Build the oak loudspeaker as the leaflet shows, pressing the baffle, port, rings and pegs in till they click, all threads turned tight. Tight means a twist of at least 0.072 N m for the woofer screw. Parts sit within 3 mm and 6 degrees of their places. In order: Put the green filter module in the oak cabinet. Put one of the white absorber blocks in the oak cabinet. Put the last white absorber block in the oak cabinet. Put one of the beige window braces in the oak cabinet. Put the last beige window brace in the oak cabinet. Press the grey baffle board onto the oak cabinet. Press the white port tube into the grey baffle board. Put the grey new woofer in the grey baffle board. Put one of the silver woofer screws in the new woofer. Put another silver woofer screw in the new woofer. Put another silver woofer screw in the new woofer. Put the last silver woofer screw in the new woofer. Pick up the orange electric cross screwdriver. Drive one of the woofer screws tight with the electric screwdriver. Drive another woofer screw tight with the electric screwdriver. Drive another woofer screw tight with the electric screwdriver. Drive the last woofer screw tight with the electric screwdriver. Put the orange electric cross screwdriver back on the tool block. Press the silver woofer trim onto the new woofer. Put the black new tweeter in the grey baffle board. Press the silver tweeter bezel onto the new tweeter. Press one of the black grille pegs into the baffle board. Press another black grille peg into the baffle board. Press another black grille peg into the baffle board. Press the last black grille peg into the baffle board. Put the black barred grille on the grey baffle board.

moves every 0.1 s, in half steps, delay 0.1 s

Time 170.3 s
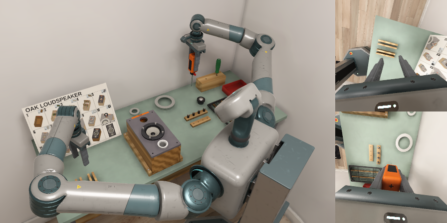C541 R538722594500600501453499589042e619672573 L411747452500600500420500560056e421677366

R426472376e435462495
R426472376e428458493
R426472376e421456488
R426474376e416456486
R426474376e411454481
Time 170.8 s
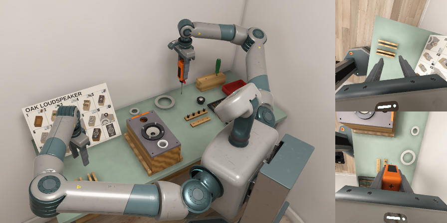C541 R524717571500600501453499588042e606664572 L411747451500600500420500560056e421677366

R426474376e408454477
R429474377e407454471
R429474377e403456466
R429476377e400456461
R427478378e398458455
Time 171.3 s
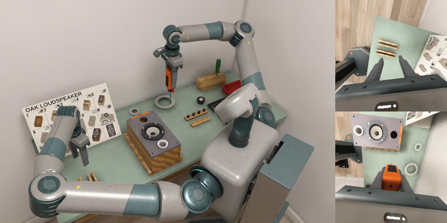C541 R506712542500600501453499589042e587653567 L411747451500600500420500560056e421677366

R430486381498498500500e398464453
R439504395e409478458
R453520419
R473532449
R488534478
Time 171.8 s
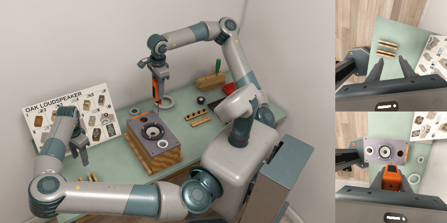C541 R492711519501600501453500588042e567646557 L411747451500600500420500560056e421677366

R499524494
hold
hold
hold
hold
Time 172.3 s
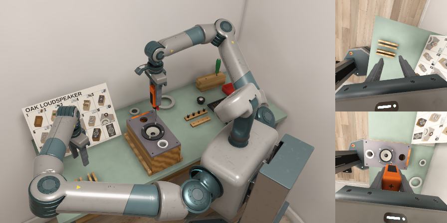C541 R490716516500600500453500588042e564648557 L411747451500600500420500560056e421677366

hold
R504498501
R507498502
hold
hold
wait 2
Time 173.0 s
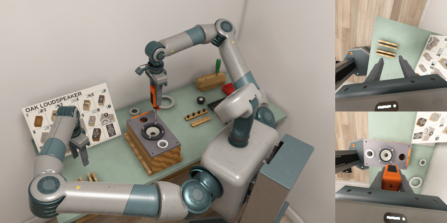C541 R490716516500600500453500588042e565648558 L411747451500600500420500560056e421677366

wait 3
R501502498
R499508496
R499514496
R500516498
R502516500
R502516501
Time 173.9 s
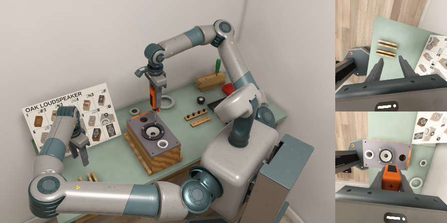C541 R490719516500600500453500588042e564649558 L411747451500600500420500560056e421677366

hold
R502512501
hold
hold
hold
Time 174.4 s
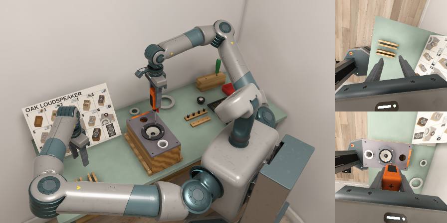C541 R490719516500600500453500588042e564650558 L411747451500600500420500560056e421677366

hold
hold
R502512500
hold
hold
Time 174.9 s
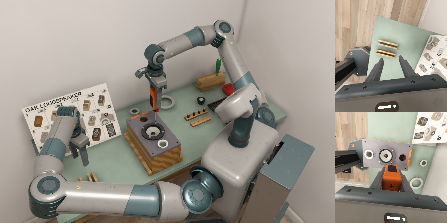C541 R490720516500600500453500588042e563650558 L411747451500600500420500560056e421677366

hold
hold
hold
R502512501
hold
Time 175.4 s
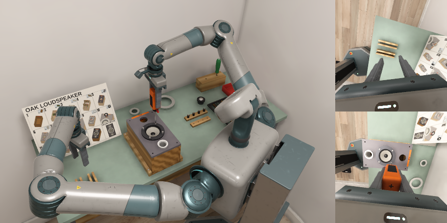C541 R490720516500600500453500588042e563650558 L411747451500600500420500560056e421677366

hold
hold
hold
hold
hold
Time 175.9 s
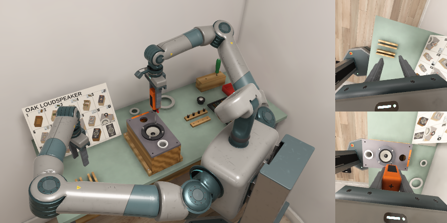C541 R490720516500600500453500588042e563650558 L411747451500600500420500560056e421677366

hold
hold
hold
R504510501
hold
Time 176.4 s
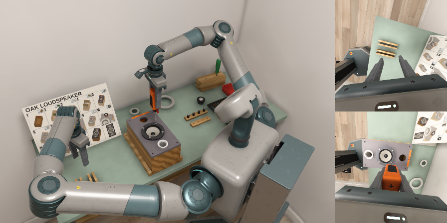C541 R490720516500600500453500588042e563650558 L411747451500600500420500560056e421677366

hold
R502510500
hold
hold
hold
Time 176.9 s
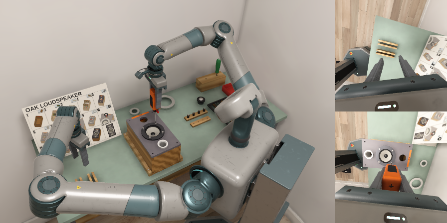C541 R490721516500600500452500588042e563650558 L411747451500600500420500560056e421677366

hold
hold
R502510501
hold
hold
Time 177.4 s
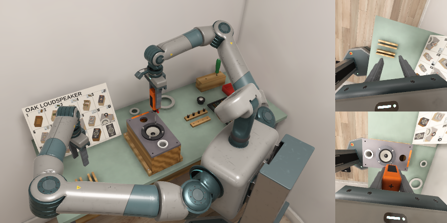C541 R490721516500600500451500587042e563650558 L411747451500600500420500560056e421677366

hold
R504504499
R504498501
R502496501
R502496501500500500500
R502496500500498500500
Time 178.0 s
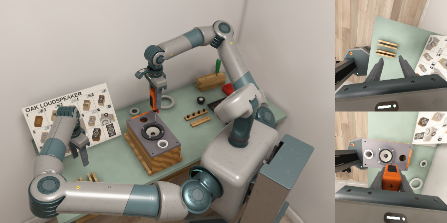C541 R490721516500600500451500587042e563650558 L411747451500600500420500560056e421677366

R504496499500496502500
R504494499500496502500
R504494499500496502500
R502490500500496500500
R502486500
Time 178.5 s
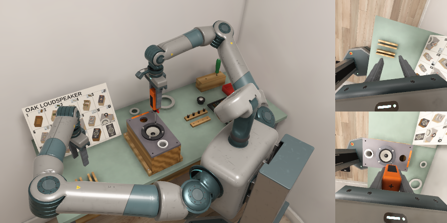C541 R490721516500600500449500586042e564650559 L411747451500600500420500560056e421677366

hold
hold
hold
hold
R504480499e501490494
R503466495e499482488
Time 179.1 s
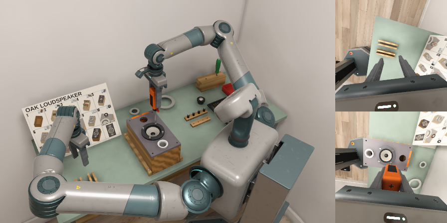C541 R490719516500600500448500586042e564650558 L411747451500600500420500560056e421677366

R497462472500502500500
R490472443500504500500
R483484416500506500500
R480492400500506500500
R482496401500506500500
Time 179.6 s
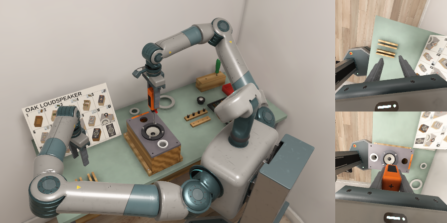C541 R488714506500600500451500587042e560645553 L411747451500600500420500560056e421677366

R485498415e452480456
R493506444e466490471
R499514469e480500486
R502514489
hold
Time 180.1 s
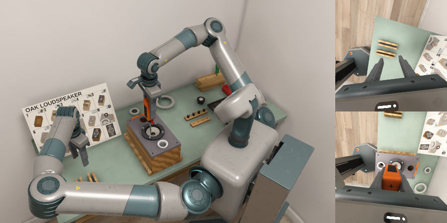C541 R485716492500600500453500588042e551641545 L411747451500600500420500560056e421677366

hold
hold
hold
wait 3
R500502500
R498508499
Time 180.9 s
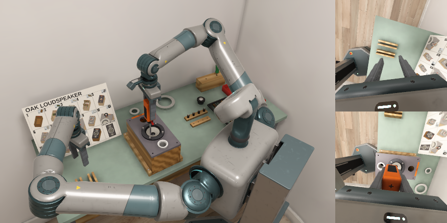C541 R484716492500600500452500588042e550642545 L411747451500600500420500560056e421677366

R497514497
R500516498
R502516500
R504514501
R504512501
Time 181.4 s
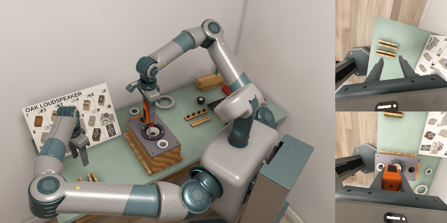C541 R484719491500600500452500588042e549643545 L411747451500600500420500560056e421677366

hold
hold
hold
R502512501
hold
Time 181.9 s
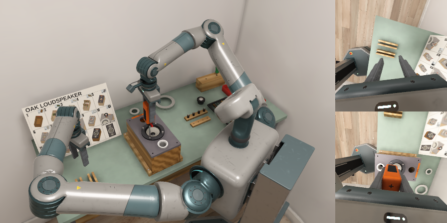C541 R484720491500600500452500588042e549643545 L411747451500600500420500560056e421677366

hold
hold
hold
hold
hold
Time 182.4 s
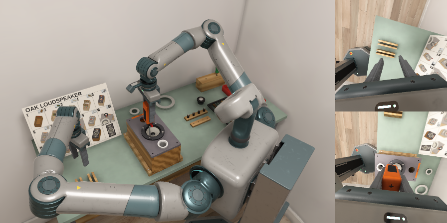C541 R484720491500600500452500588042e549643545 L411747451500600500420500560056e421677366

hold
hold
R502510501
hold
R502510501
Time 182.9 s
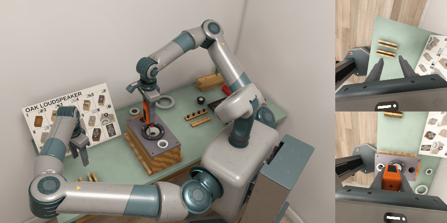C541 R484720491500600500452500588042e549644546 L411747451500600500420500560056e421677366

hold
hold
R504510501500502502500
hold
hold
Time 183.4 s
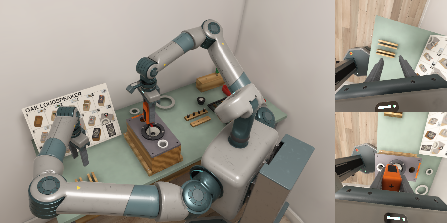C541 R484720491500600500453500588042e548644546 L411747451500600500420500560056e421677366

R502510501
hold
hold
hold
hold
